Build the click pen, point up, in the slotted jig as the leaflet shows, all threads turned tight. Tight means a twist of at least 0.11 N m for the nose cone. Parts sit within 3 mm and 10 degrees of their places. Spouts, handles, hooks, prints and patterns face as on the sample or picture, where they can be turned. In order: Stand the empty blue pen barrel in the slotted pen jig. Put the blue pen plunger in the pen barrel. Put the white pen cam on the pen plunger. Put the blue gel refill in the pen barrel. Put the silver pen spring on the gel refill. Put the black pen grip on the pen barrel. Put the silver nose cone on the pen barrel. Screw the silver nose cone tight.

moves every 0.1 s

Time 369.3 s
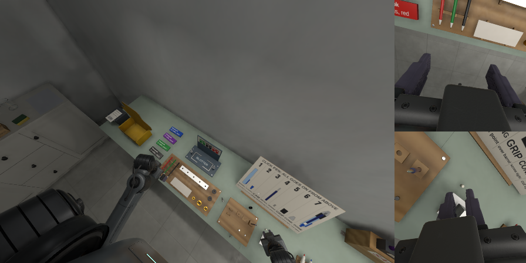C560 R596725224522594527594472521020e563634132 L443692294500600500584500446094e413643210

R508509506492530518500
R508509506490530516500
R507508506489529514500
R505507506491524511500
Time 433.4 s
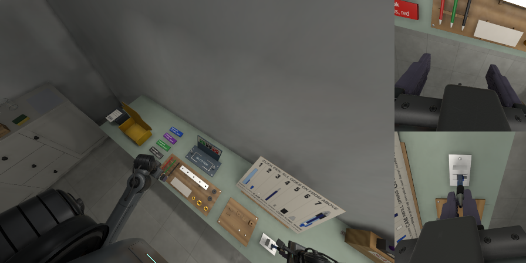C560 R600706210500600500459500409013e611593150 L443692294500600500584500446094e413643210

R500500500500524500500
R500500500500549500500
R500500500500558500500
R500500500500558500500e500500500
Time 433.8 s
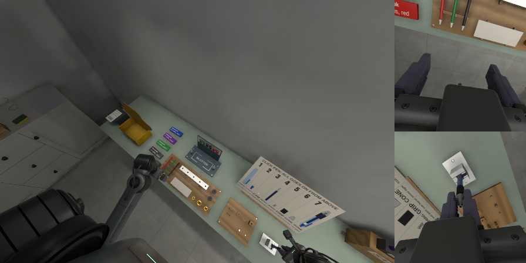C560 R600706210500600500410500456013e610594149 L443692294500600500584500446094e413643210

R500500500500558499500
R500500500500558500500
R500500500500559500500
R500500500500559500500
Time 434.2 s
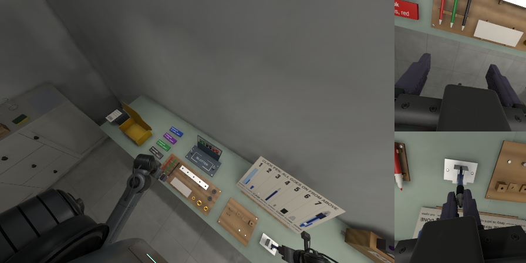C560 R600706210500600500409500541013e610594149 L443692294500600500584500446094e413643210

R500500500500558500500
R500500500500558500500
R500500500500558500500
R500500500500558500500
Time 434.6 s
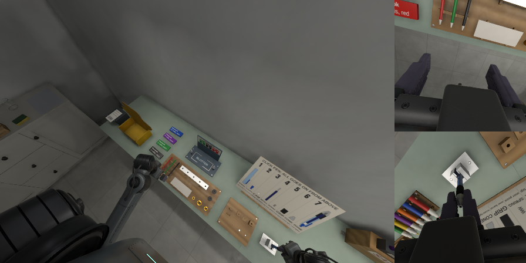C560 R600706210500600500474500596013e609595148 L443692294500600500584500446094e413643210

R500500500500558500500
R500500500500558500500
R500500500500558500500
R500500500500558500500
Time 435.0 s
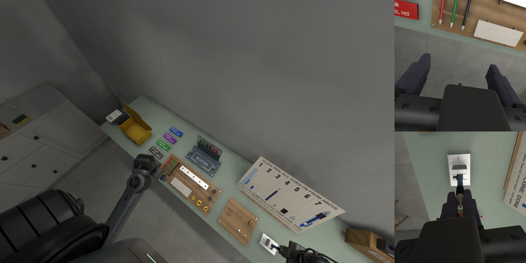C560 R600706210500600500558500582013e608597147 L443692294500600500584500446094e413643210

R500500500500558500500e500501501
R500500500500558500500
R500500500500558501500
R500500500500558501500
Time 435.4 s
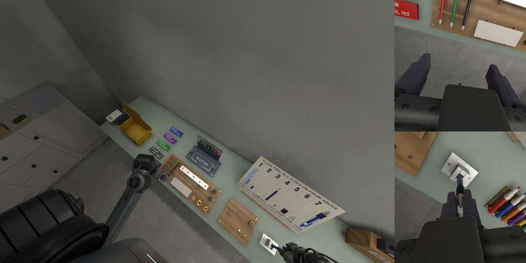C560 R600706210500600500600500508013e608597147 L443691294500600500584500446094e413643210

R500500500500558500500
R500500500500559500500
R500500500500558500500
R500500500500558500500
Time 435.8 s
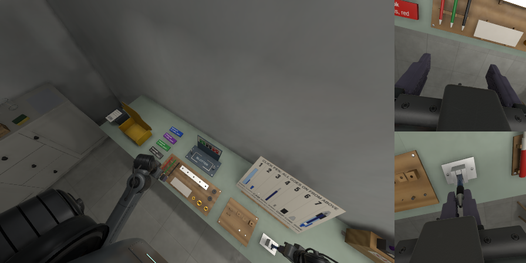C560 R600706210500600500569500428013e607599146 L443691294500600500584500446094e413643210

R500500500500558500500
R500500500500554500510
R500500500500534500508
hold
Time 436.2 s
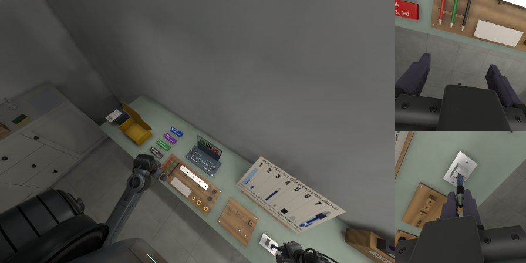C560 R600706210500600500514500401013e606601145 L443691294500600500584500446094e413643210

R500500500500502500500
hold
hold
hold
hold
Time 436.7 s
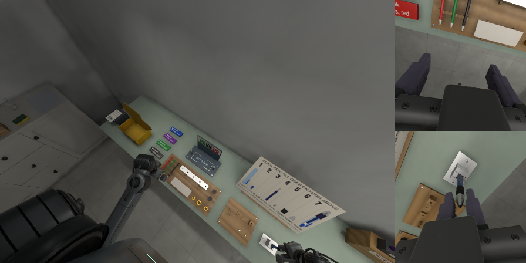C560 R600706210500600500513500401021e606601145 L443691294500600500584500446094e413643210

R500500500500476500500
R500500500500451500500
R500500500500443500500
R500500500500443500500
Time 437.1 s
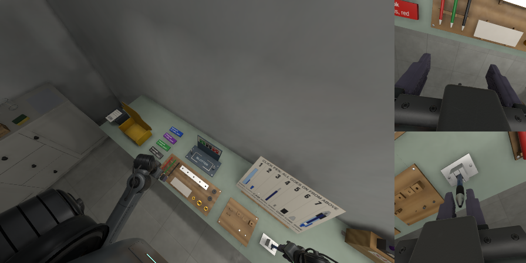C560 R600706210500600500565500424021e606600145 L443691294500600500584500446094e413643210

R500500500500443500500
R500500500500443500500e504494504
R500500500500443500500
R501500500500443500500
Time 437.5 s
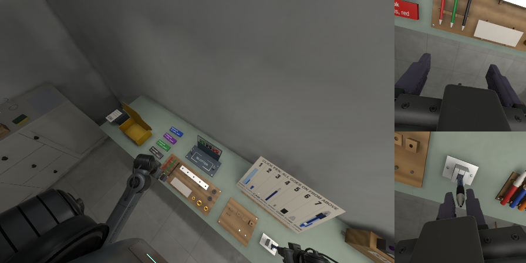C560 R600706210500600500600500500021e608598147 L443692294500600500584500446094e413643210

R500500500500442500500
R500500500500442500500
R500500500500443500500
R500500500500443500500
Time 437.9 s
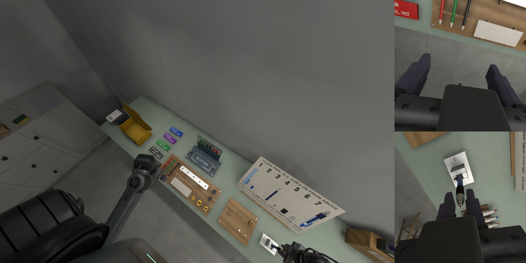C560 R600706210500600500564500576021e608597147 L443692294500600500584500446094e413643210

R499500500500443500500
R499500500500442500500
R500500500500442500500
R500500500500443500500
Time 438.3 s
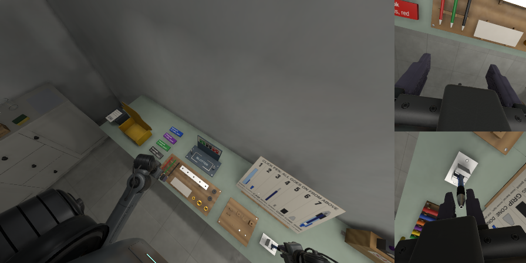C560 R600706210500600500483500598021e609596148 L443692294500600500584500446094e413643210

R500500500500443500500
R500500500500442500500
R501500500500443500500
R500500500500443500500
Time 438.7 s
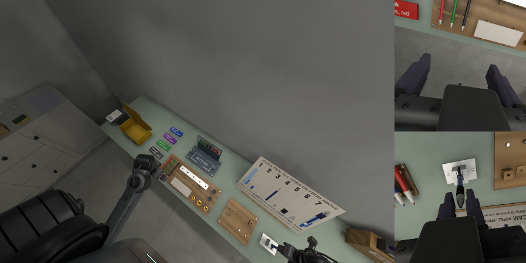C560 R600706210500600500414500551021e610595149 L443692294500600500584500446094e413643210

R500500500500443500500
R500500500500443500500
R500500500500443500500
R500500500500442500500
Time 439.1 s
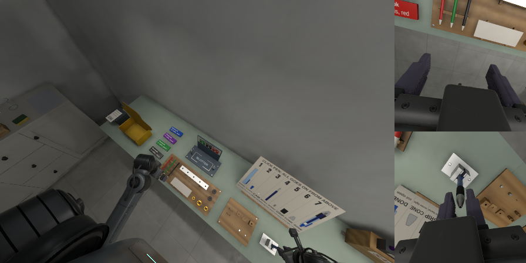C560 R600706210500600500405500467021e610594149 L443692294500600500584500446094e413643210

R500500500500442500500e503495503
R500500500500447500479
R501499500500467500500
R500500500500488501500
